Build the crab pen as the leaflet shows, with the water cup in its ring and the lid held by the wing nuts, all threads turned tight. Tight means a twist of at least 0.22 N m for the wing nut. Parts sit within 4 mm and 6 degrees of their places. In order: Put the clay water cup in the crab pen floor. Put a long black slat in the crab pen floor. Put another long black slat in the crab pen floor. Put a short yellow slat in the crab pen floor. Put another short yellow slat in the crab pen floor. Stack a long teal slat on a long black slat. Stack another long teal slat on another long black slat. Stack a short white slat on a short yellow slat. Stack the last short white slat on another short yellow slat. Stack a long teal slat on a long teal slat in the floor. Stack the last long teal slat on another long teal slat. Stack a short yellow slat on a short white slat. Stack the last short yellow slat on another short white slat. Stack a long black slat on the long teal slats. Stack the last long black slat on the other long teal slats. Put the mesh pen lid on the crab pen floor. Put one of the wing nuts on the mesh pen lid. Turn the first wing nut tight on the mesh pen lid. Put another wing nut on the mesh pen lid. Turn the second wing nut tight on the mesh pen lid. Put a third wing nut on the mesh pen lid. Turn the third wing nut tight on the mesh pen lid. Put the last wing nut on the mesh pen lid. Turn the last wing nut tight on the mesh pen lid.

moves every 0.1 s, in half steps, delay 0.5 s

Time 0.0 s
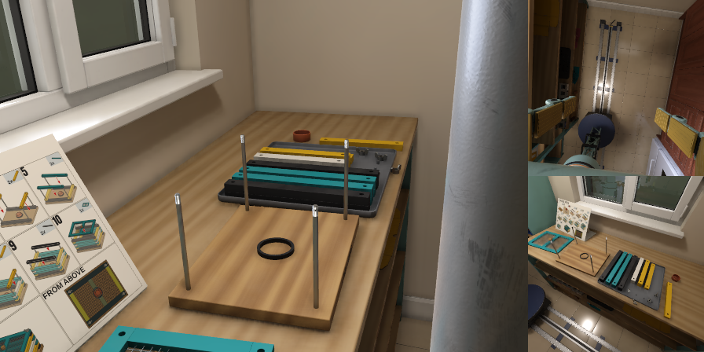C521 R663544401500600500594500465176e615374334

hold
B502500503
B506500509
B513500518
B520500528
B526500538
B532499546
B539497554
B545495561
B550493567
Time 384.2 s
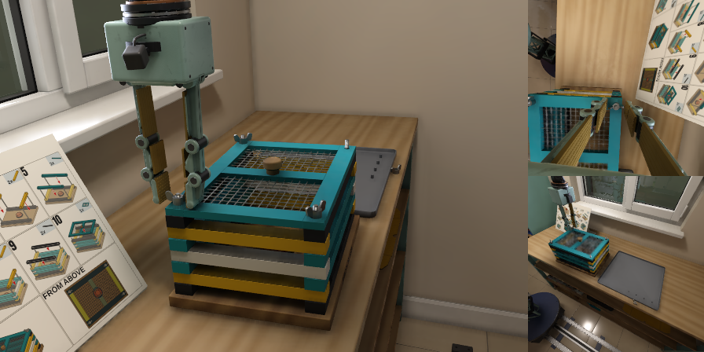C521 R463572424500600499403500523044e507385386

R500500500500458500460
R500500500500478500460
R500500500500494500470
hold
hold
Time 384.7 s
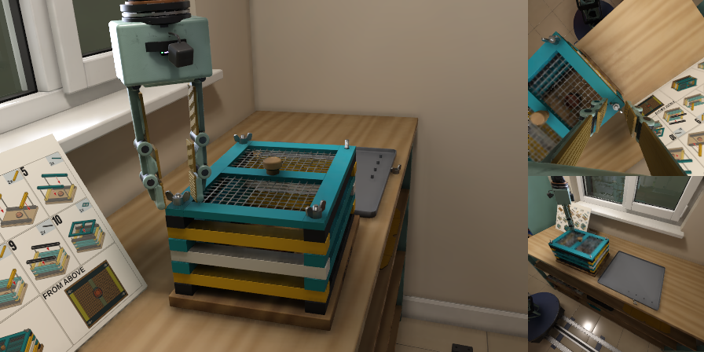C521 R463572424500600500413500450044e507385386

hold
R500500500500500500500
hold
hold
R500500500500534500500
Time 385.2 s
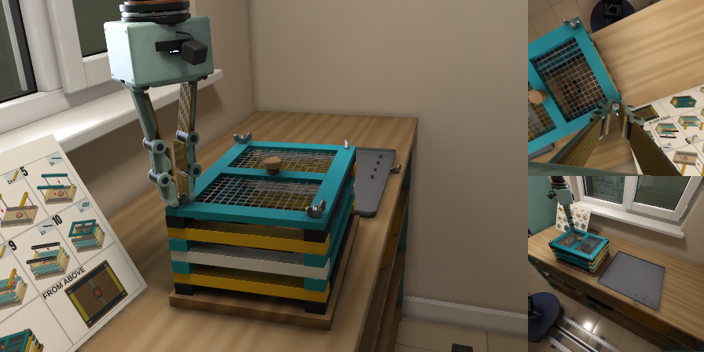C521 R463572424500600500421500438015e507385386

R500500500500568500500
R500500500500582500500
R500500500500582500500
R500500500500582500500
R500500500500582500500
R500500500500582500500
R501500502500584500500
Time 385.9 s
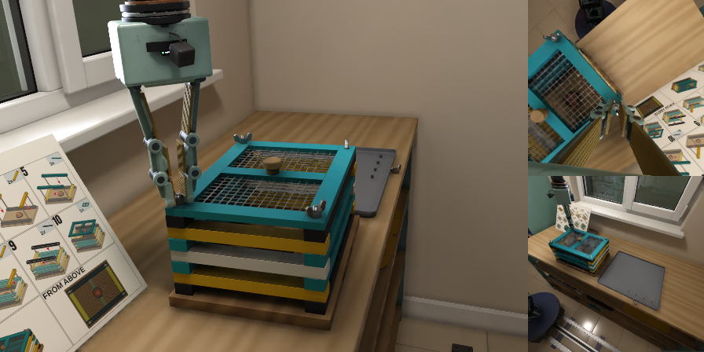C521 R463572424500600500406500466015e507385386

R501500502500584500500
R500500500500582500500
R500500500500582500500
R502500499500582500500
R503500501500582500500
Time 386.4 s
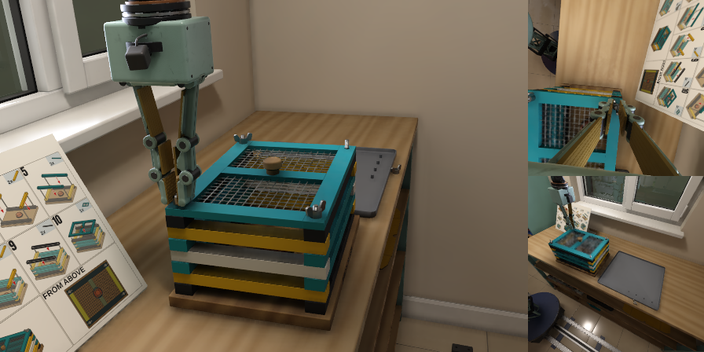C521 R463572424500600500412500548015e507385386

R503500501500584500500
R502500499500584500500
R502500499500582500500
R502500499500582500500
R502500499500582500500
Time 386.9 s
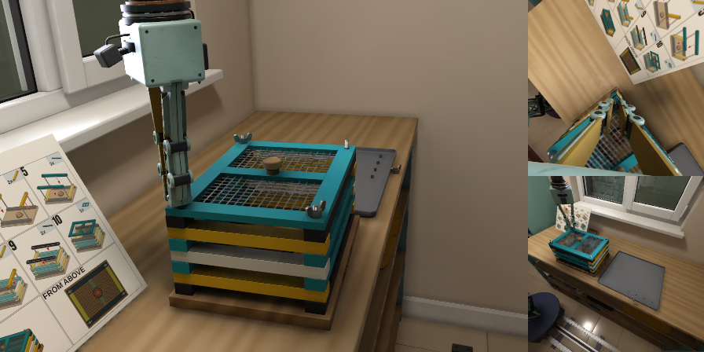C521 R463572424500600500462500592015e508384385

R502500499500582500500
R502500499500584500500
R502500499500584500500
R502500499500582500500
R502500499500582500500
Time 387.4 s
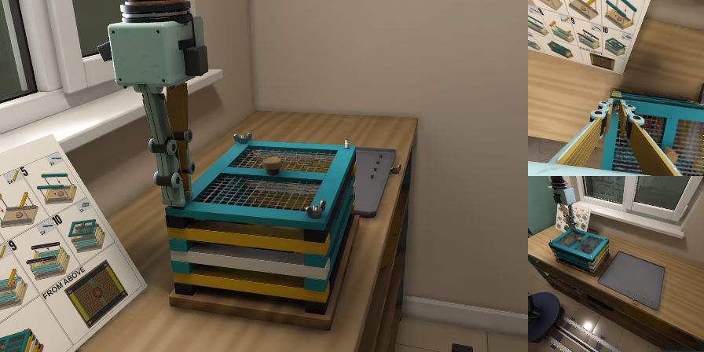C521 R463572424500600500537500593015e507384385

R502500499500582500500
R502500499500582500500
R502500499500582500500
R502500499500584500500
R502500499500584500500
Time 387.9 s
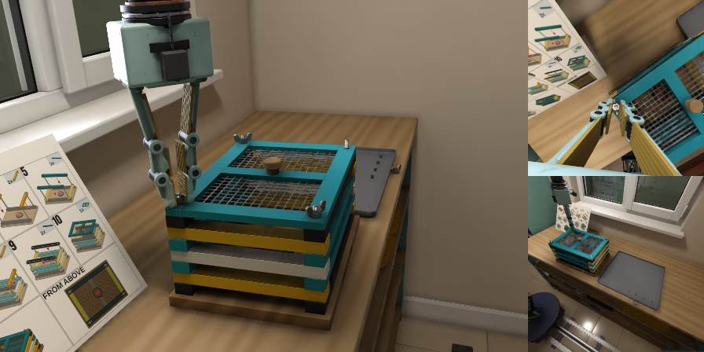C521 R463572424500600500591500542015e507384385

R502500499500582500500
R500500500500582500500
R500500500500582500500
R500500500500582500500
R500500500500584500500
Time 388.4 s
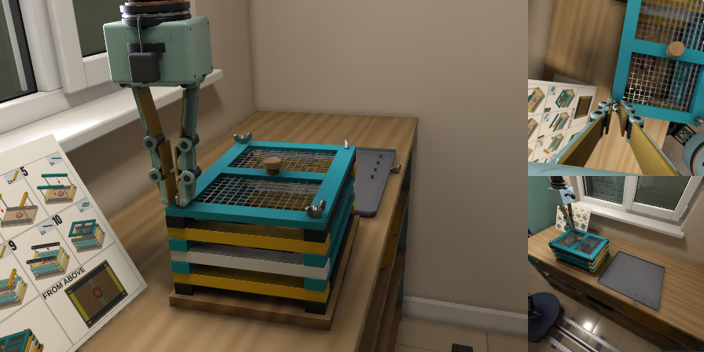C521 R463572424500600501594500466015e507385385

R500500500500584500500
R500500500500582500500
R500500500500582500500
R500500500500582500500
R500500500500582500500
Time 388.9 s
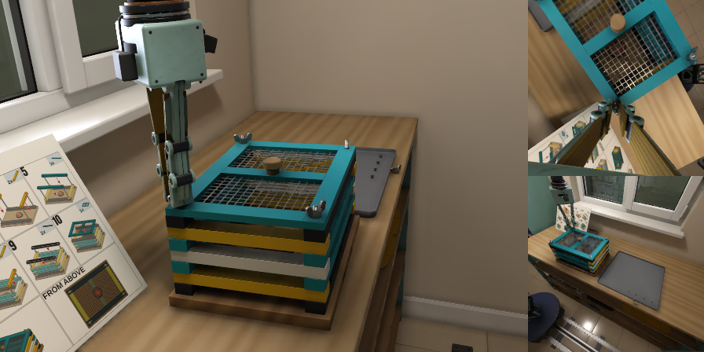C521 R463572424500600500538500407015e507385385

R500500500500572500529
R500500500500516500500
R500500500500454500500
R500500500500420500500
R500500500500416500500
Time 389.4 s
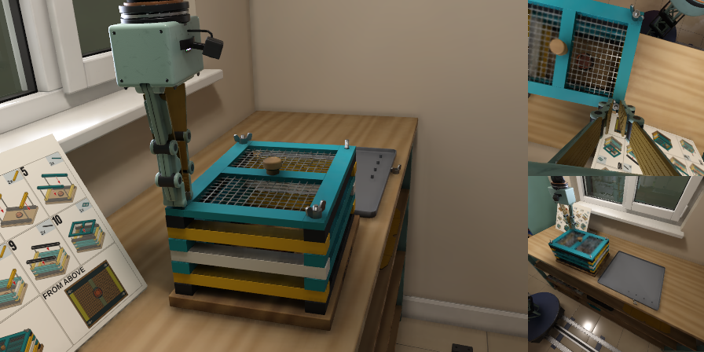C521 R463572424501600500471500404015e507385385

R500500500500416500500
R500500500500418500500
R500498500500418500500
R500498500500418500500
R500500500500416500500
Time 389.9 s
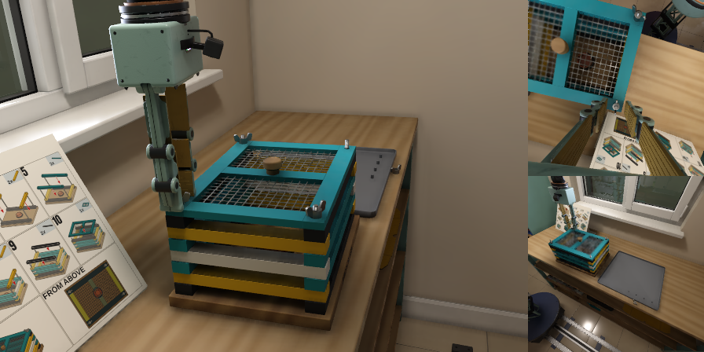C521 R463572424501600500495500400044e507385385

R500500500500416500500
R500500500500418500500
R500500500500418500500
R500500500500418500500
R500500500500418500500
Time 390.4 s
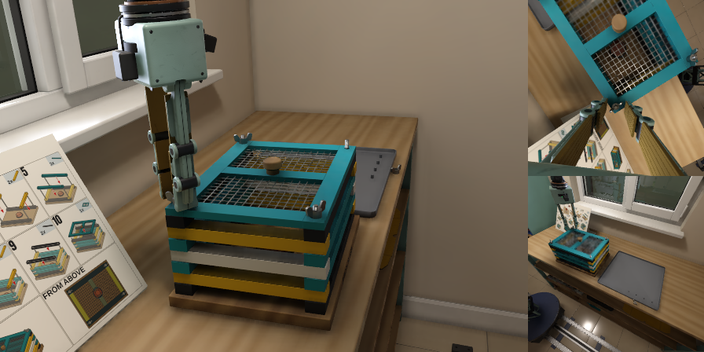C521 R464572424500600501560500420044e507384385

R500500500500418500500
R500500500500418500500
R500500500499418498500
R500498500500418500500
R498500501500418500460
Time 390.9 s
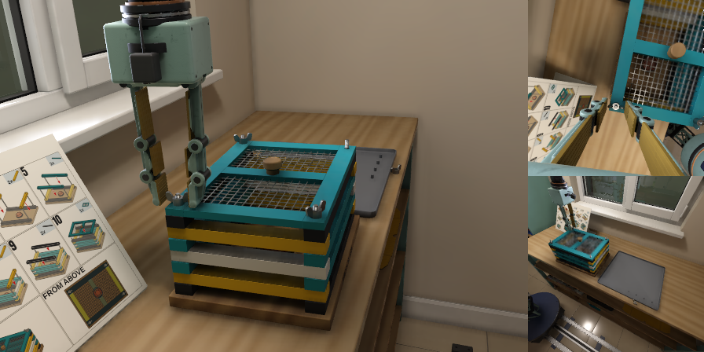C521 R464572424500600501599500484044e507384385

R500500500500432500460
R500500500500452500460
R500500500500476500465
R500500500500492500500
R500500500
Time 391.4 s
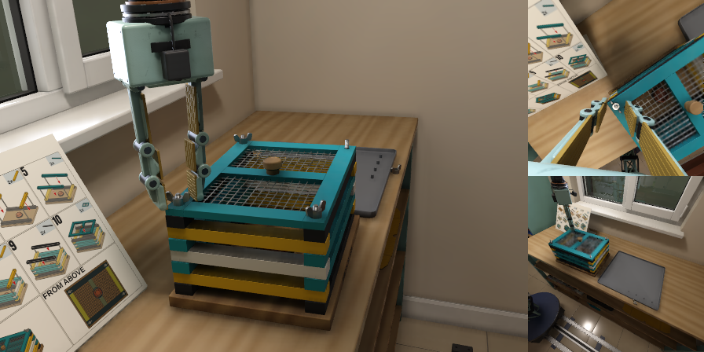C521 R464572424500600500578500563044e508384385

hold
hold
hold
R500500500500534500500
R500500500500568500500
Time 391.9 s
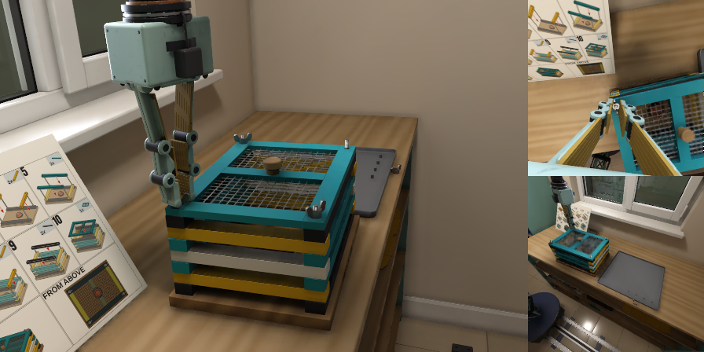C521 R463572424500600500561500579015e508384385

R500500500500582500500
R500500500500582500500
R500500500500584500500
R500500500500584500500
R500500500500582500500
R501500502500582500500
R501500502500584500500
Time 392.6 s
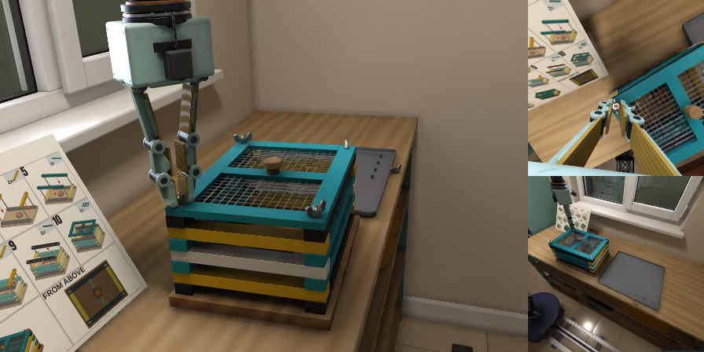C521 R463572424500600500591500542015e507384385

R501500502500584500500
R500500500500584500500
R500500500500584500500
R500500500500574500500
R500500500500500500500
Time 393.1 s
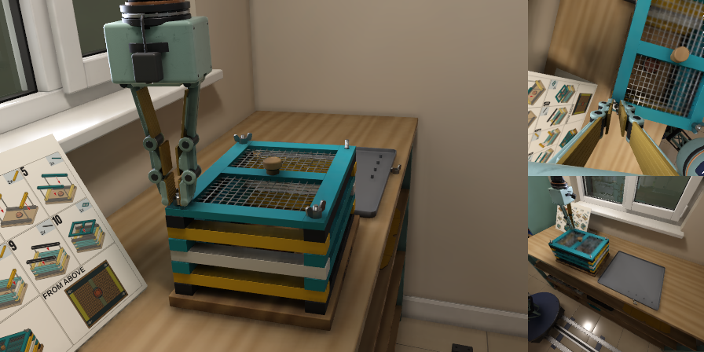C521 R463572424500600500595500468015e507385385

hold
hold
hold
hold
R500500500500498500511
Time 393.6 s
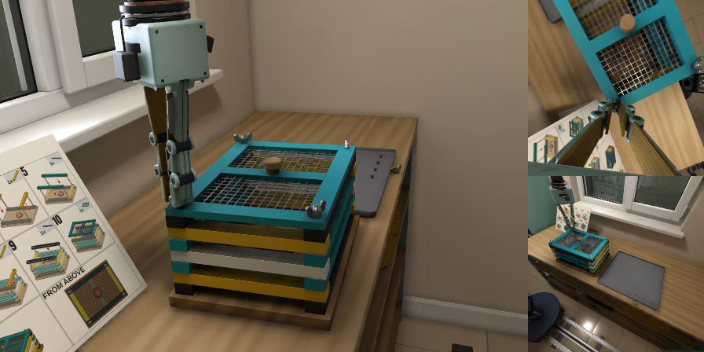C521 R463572424500600500557500418015e507385385

hold
hold
hold
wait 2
R500484500
R500470500
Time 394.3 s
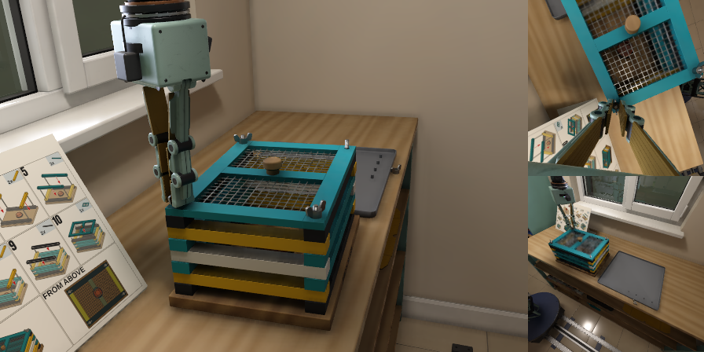C521 R463572424500600500566500425019e507385385

R505456504
R509458509
R517470520
R526486527
R529498532
R529500532499502498500
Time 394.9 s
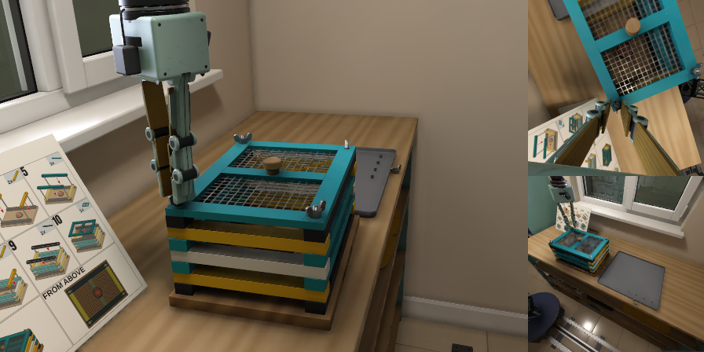C521 R463567424500600501566500425026e511381383

R528498531
R529498532
R529498532
R529500532
R529500532
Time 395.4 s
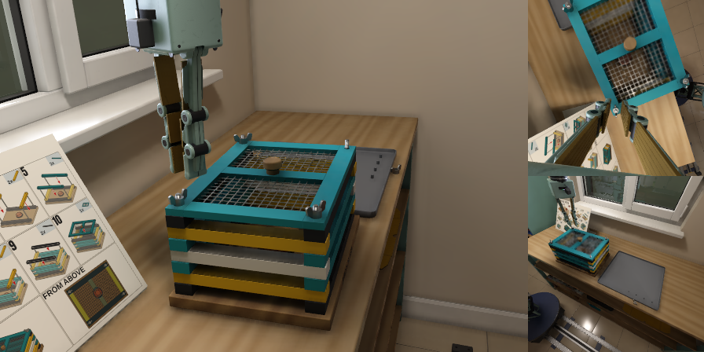C521 R468562430500600500566500425026e516379384

R530500531502502499500
R530500531
R529500534
R534500539
R542500546
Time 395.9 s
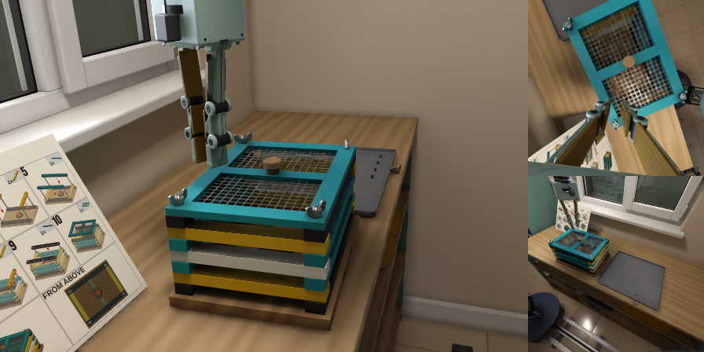C521 R477562439500600499566500425026e521380390

R556500563
R568500577502502499500
R576500584
R578500583502502499500
R577500586
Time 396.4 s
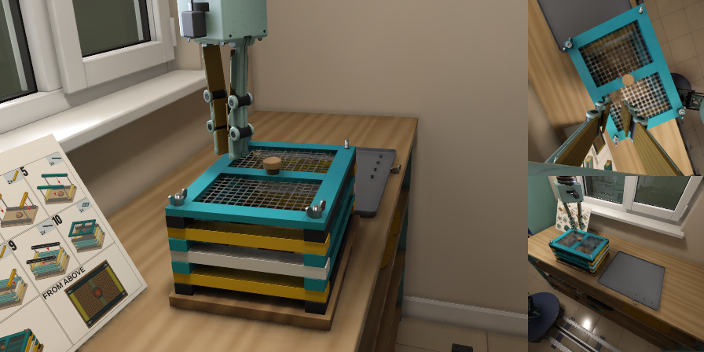C521 R485562448500600500565500424026e526380395

R577502586
R576504584503502496500
R576506584
R575512582504502498500
R574516585504502498500
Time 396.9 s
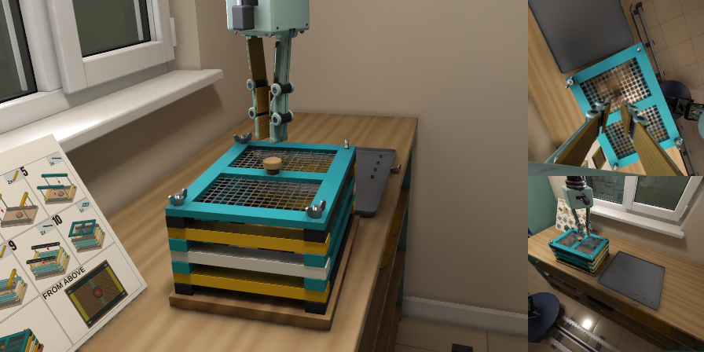C521 R501562466499600499564500423026e536383405

R574522583
R574530583503502496500
R573536581
R572540580504502498500
R571544578
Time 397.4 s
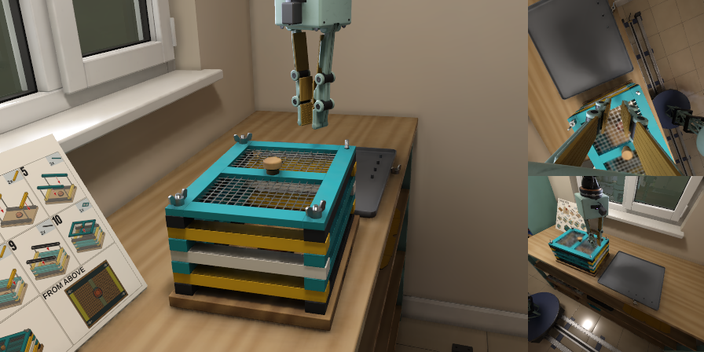C521 R522563489499600499563500423026e547388418

R569548579505502497500
R566552578
R567554575504502498500
R569554574
R567554575506502499500
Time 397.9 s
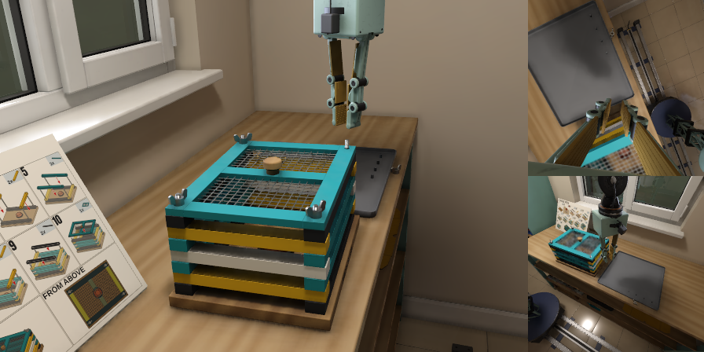C521 R541571510499600498562499422026e558399433

R565554576
R567554575505502497500
R568556577504502498500
R564554575
R558548567
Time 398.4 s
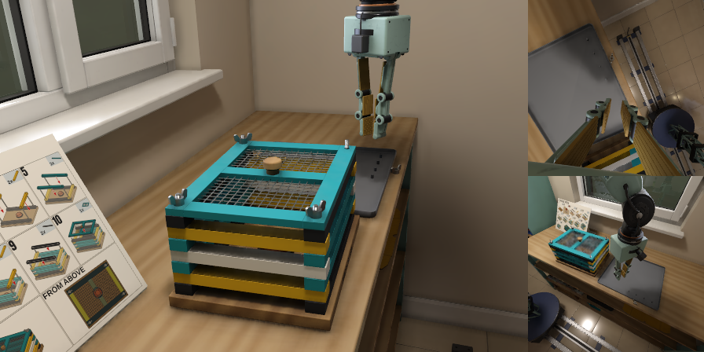C521 R559584530499600498561499421026e568416449

R549542558505502497500
R532534539
R516530521
R505520509
R500512504
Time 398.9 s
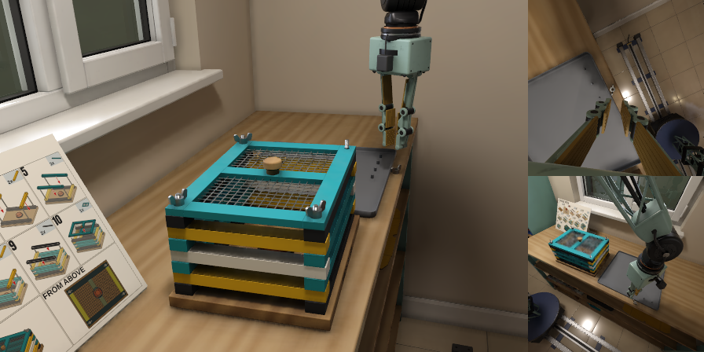C521 R577598550499600498560499420026e579436463

R498506501
hold
hold
hold
hold
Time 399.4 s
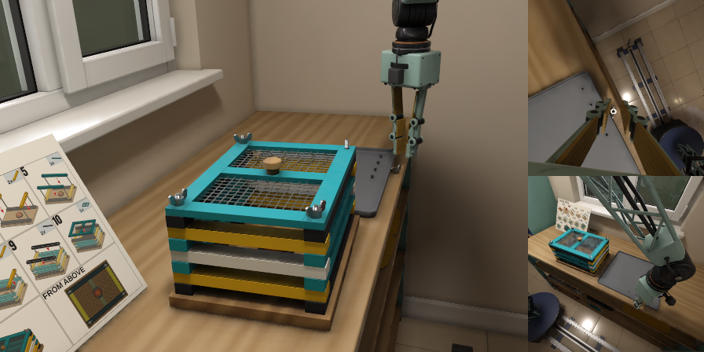C521 R585606559500600499559499420026e584447469

hold
hold
hold
hold
hold
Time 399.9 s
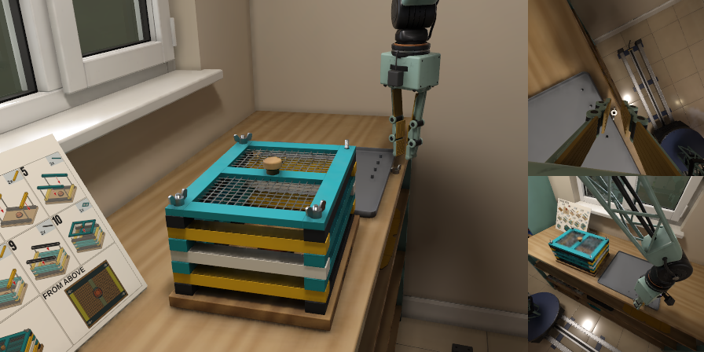C521 R585607559500600500559500420026e583447469

R499506498501504502491
R501512497501510502500
R501520497500512500500
R499526498500512500500
R499528498500508500500
R502526499
R500516500
R500508500
hold
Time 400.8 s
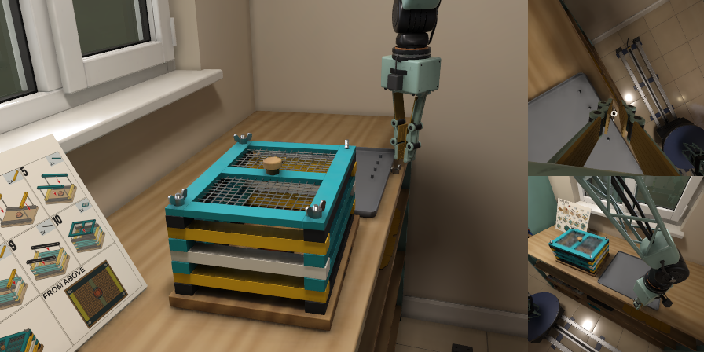C521 R585610559500600500554500416017e583448469

R500500500501500502483
hold
hold
hold
hold
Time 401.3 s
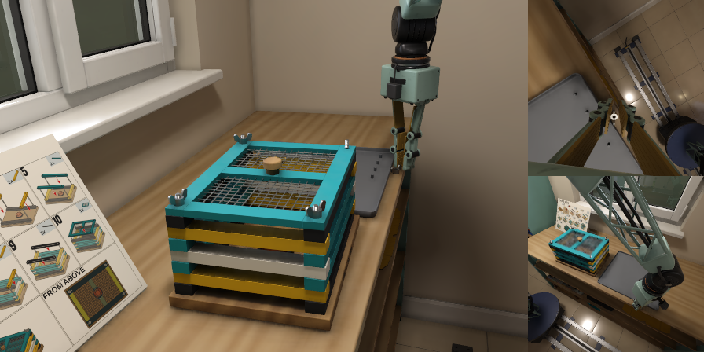C521 R585615559500600500552500414017e583451471

hold
hold
hold
R500486500
R500466500
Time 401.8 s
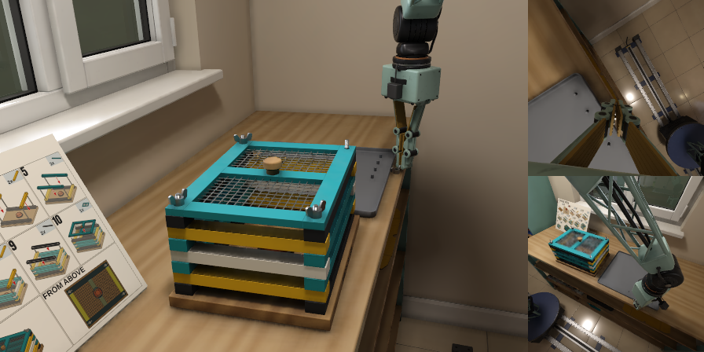C521 R585615559499600500552501415002e584451471

R500434500500492500500
R500412500499484498500
R500396500497476499500
R499390498497472499500
R498390496498470501500
R494388492498468501500
R487392484497466499500
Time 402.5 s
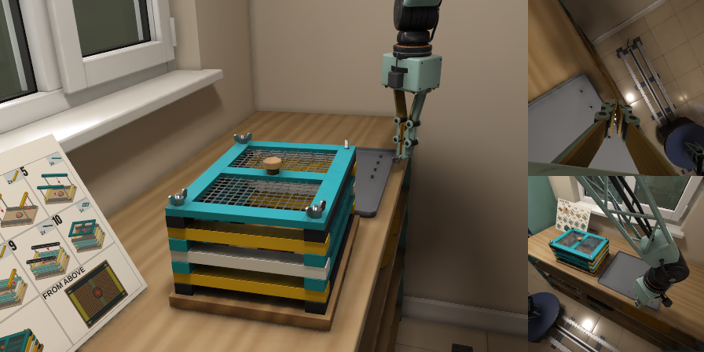C521 R585605559499600502555502417002e584446468

R479400473496464500500
R464424453496464500500
R448448437497464499500
R436476421497466499500
R430490415497470499500
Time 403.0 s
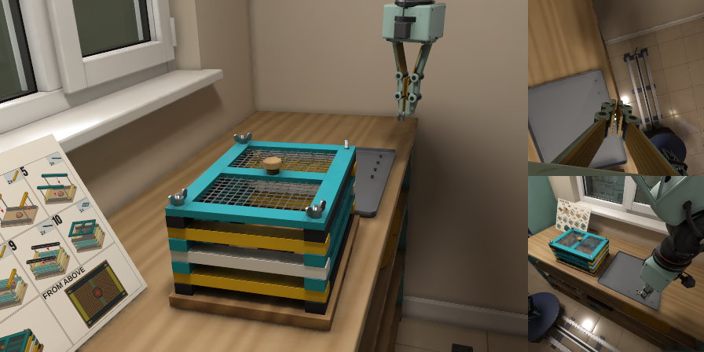C521 R584576558499600502575502434002e583428459

R428502411496470500500
R428502411496470500500
R430500410496470502500
R431500412495470503500
R431500412495470503500
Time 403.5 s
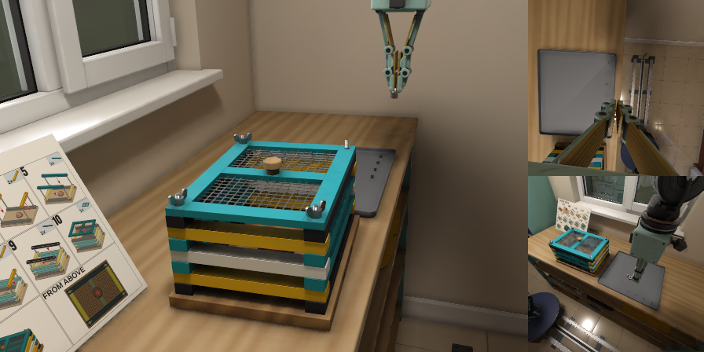C521 R572561542500600502592501462002e577410446

R428502411494470501500
R428500411496472500500
R430500415496472502500
R440500425496474502500
R452502439496480502500
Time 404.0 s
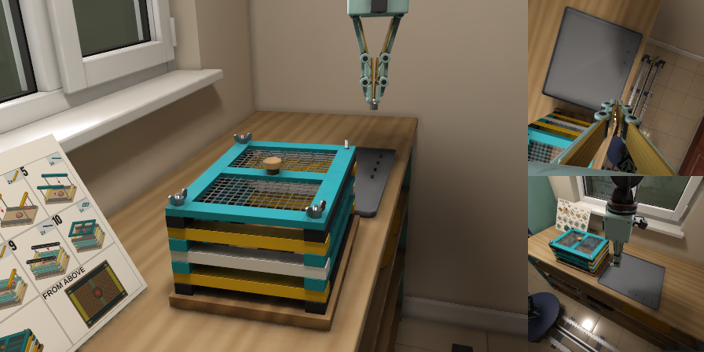C521 R554561519500600502599500488002e567398433

R467506459496486502500
R481512476496492502500
R493512490
R497512499
hold
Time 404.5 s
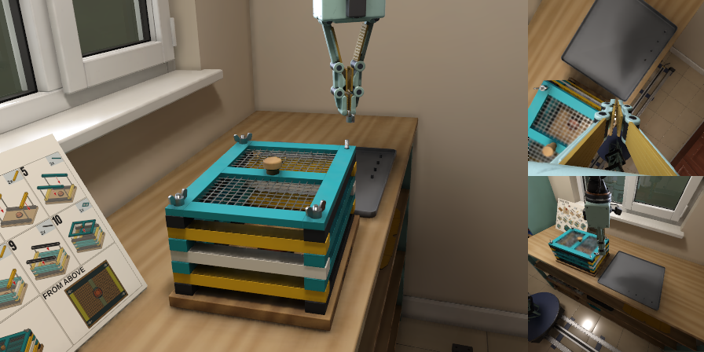C521 R537561498500600501599500513002e556389421

hold
hold
R500502500
R500502500
hold
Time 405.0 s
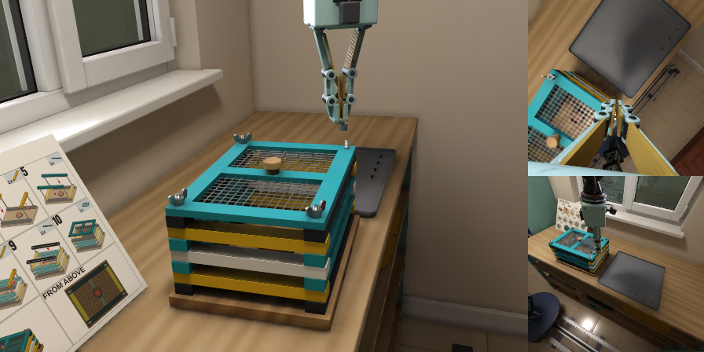C521 R533564493499600500598501518002e553388420

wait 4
R503502485
R506504472
R506506469
R504508478
R502506487
hold
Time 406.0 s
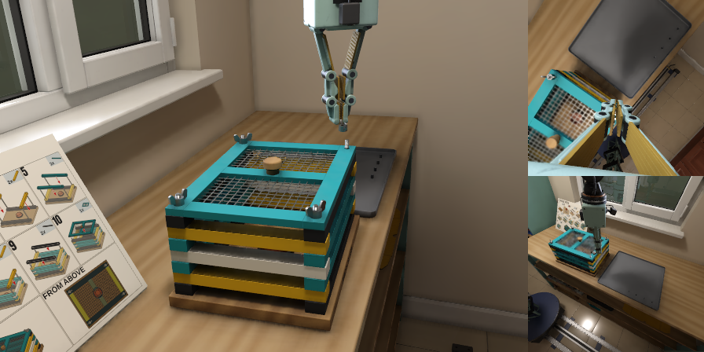C521 R533564493499600500598501518002e554388420

R500500500
hold
hold
hold
hold
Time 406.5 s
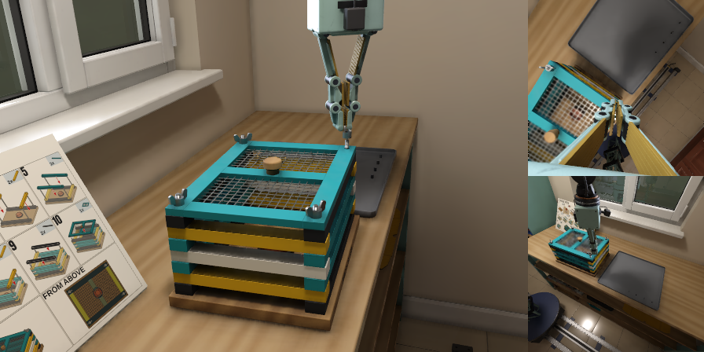C521 R534566487499600500598501518002e554387418

R500502500
R500506500
R500510500
R500512500
R500512500
R500512500
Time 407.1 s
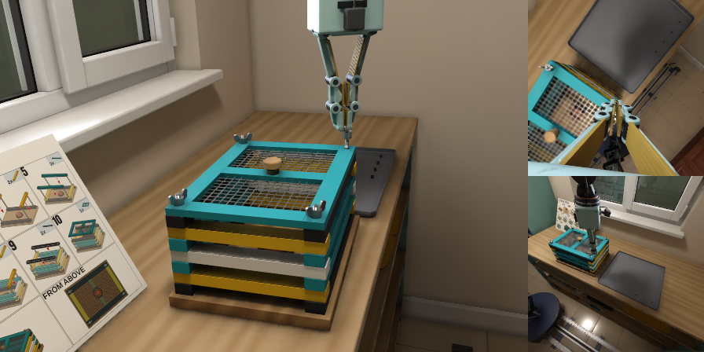C521 R534566487499600500598501518002e554387418

R500512500
R500508500
R500504500
hold
hold
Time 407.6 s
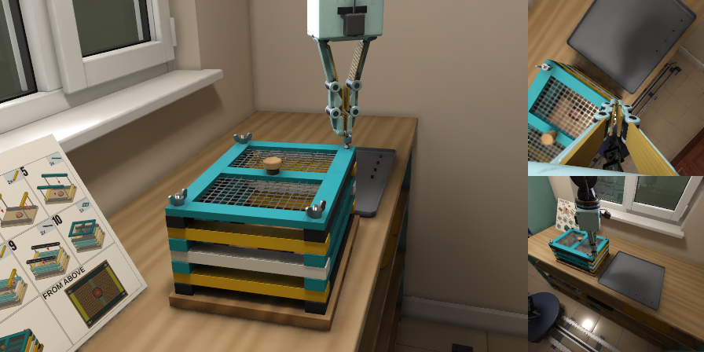C521 R534568487499600500598501518002e553388420

R500502500500500500520
hold
hold
hold
hold
hold
